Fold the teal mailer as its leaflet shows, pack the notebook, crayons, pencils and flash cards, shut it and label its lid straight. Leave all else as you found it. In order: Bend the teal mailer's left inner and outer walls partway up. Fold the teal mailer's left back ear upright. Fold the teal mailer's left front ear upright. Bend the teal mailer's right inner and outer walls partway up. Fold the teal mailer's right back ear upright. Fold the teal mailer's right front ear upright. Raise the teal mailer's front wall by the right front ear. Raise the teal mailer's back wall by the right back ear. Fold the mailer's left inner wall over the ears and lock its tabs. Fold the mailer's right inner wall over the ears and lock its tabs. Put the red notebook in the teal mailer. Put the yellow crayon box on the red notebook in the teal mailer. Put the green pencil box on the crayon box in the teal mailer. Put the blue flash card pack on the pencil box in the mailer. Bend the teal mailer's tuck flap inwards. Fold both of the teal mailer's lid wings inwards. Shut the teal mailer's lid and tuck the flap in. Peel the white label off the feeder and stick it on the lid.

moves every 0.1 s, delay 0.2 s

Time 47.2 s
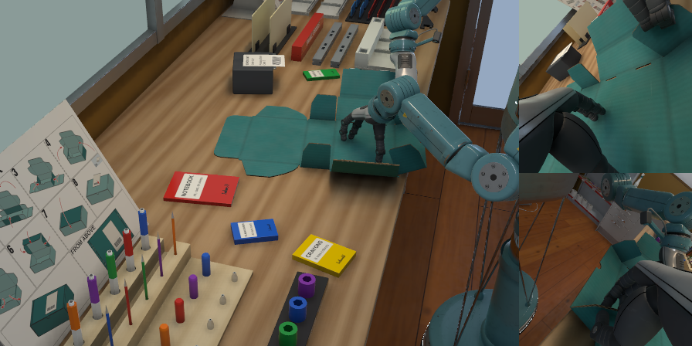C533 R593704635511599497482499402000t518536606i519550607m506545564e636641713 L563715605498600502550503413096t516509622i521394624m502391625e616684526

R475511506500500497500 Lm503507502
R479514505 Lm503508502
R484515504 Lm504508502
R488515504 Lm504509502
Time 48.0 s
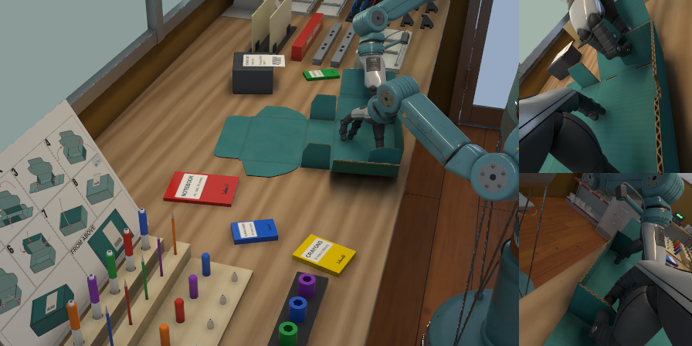C533 R577708638517599496482499402000t519536605i520550607m506545564e626645704 L563715605498600502550502414096t517509622i521394624m503391625e616684527

Rt499515493m500500499 Lm503511502
R501506500 L505513497
R500506500 L505507497499500498500t501498501m503511502
R499506500 L504496498499498498500
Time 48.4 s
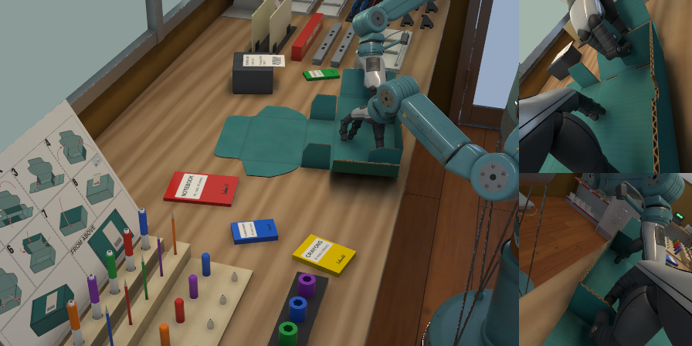C533 R577708638516599496482499402000t519536606i520550607m506545563e626645704 L563715605498600502550502414096t517510622i521394624m504392625e616684527

L503478499499496498500m502511502
L502461500499495499500t498503501m500504501
R501504500 L503457500499493499500t497504500m498494499
L505463500499490499500m498492499e488491506
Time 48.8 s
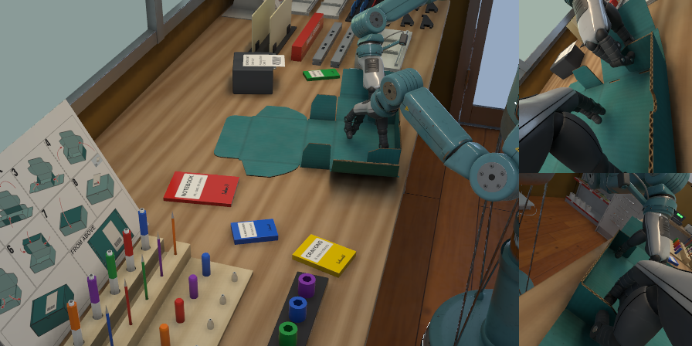C533 R577708638517599496482499402000t518536606i519550607m506545563e626645704 L565708604500600501554501416095t518508623i521394624m507402627e616684527

L508475499499486498500e490493503
R501504501 L511486498498484498500m499497499e495497503
L514494498498482498500e497498501
L516498498498482498500e500499501
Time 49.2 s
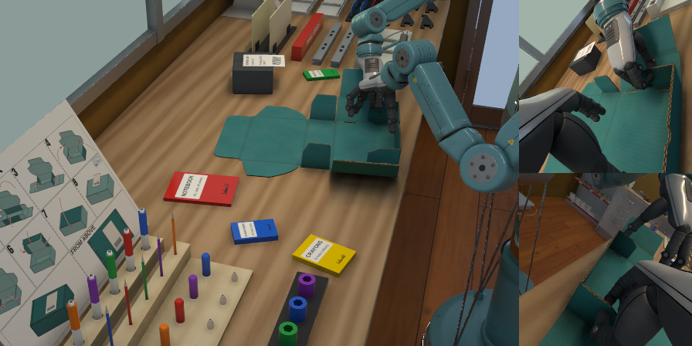C533 R577708637517599496482499402000t518536606i519550607m506545563e626645703 L568695603501600499567499426096t515512623i521394624m505395626e611681529

L516503497498482498500m500499500e501501501
L516509498499483498500e503502501
L511516498499487498500
L507523499499491499500
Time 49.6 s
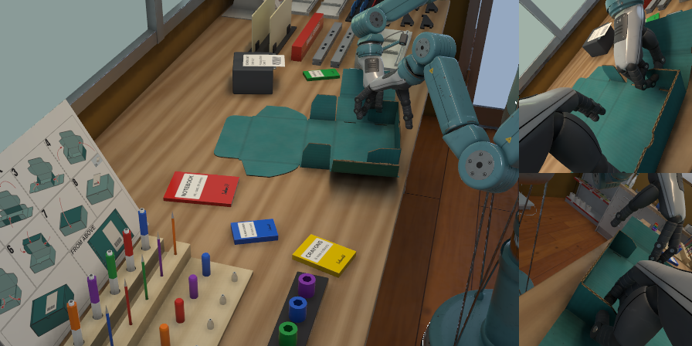C533 R577708638517599496482499402000t518536606i519550607m506545563e626645703 L574694602504600498585495447096t515512623i521394624m504394625e611681530

L503530500
L499532500
L498529500500500499500e513507496
L498523500e511506499
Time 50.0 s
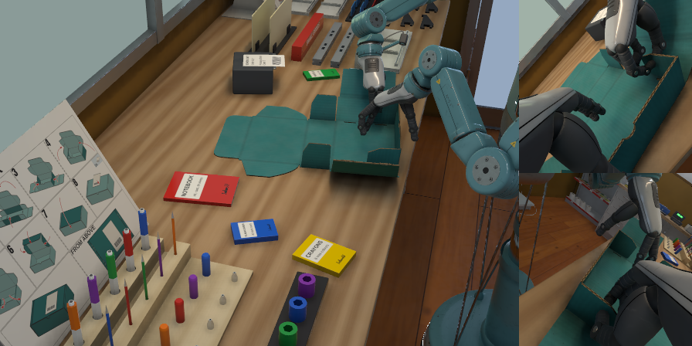C533 R577708638517599496482499402000t518536606i519550607m506545563e626645703 L577705602506600497590493457096t515512623i521394624m504393625e615683529

L498517501500500500500
L498514500
L499513500
L500515499
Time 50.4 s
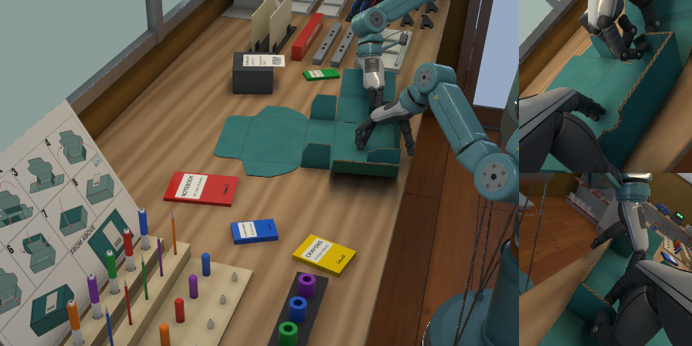C533 R577708638517599496482499402000t518536606i519550607m506545563e626645703 L576713602506600497590494457096t515512623i521394624m504395625e620686528

L500515499
Ri503487490 Lm500496501
Lm500495501
Lm501494501
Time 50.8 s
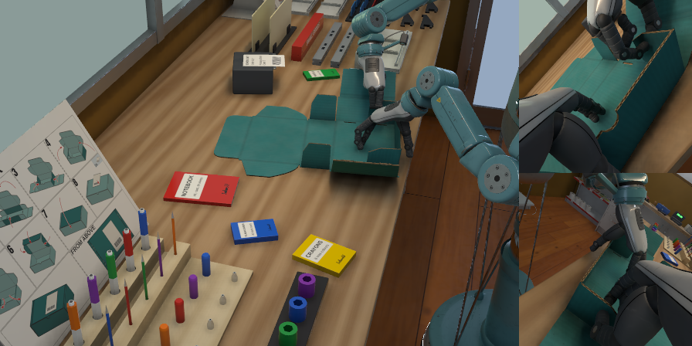C533 R577708638516599496482499402000t518536606i519550607m506545563e626645703 L576714603502600499590498457096t515513622i521394624m504397624e621686527

hold
Rt500507496i502493495 L500513498m501493502
Rt499500500i500499500 Lt501499500m501492502
Rt500499500i500501500
Rt500498500i500502500 Lt500499500m501491501
Rt501498500i500503500 Lt500498500m501490501
